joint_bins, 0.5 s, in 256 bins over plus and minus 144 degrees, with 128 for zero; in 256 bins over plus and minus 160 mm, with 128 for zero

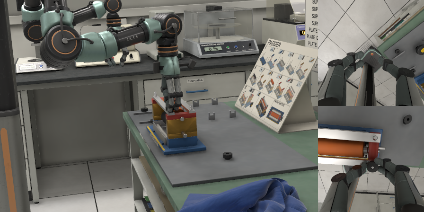R joints -12 23 114 23 -100 101, 357 -322 973, 0 0 -100, -3 -100 0, 20, tips 0 -18 146, 12 16 146, -12 22 148. L joints -6 27 115 28 -107 138, 381 333 1017, 0 0 -100, 59 -81 0, 32, tips 0 25 146, 12 -24 147, -12 -24 147. Torso joints 924. Base. Camera -188 -1747 1332, 33 92 -23, 94 -35 -5

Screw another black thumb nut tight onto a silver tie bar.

132 135 129 135 125 119 84 128 119 128 128 138 129 128 133 127 128 128 128 128 128 128 65 128 128 128 128 128 128 128 128 128 128 128 128 128
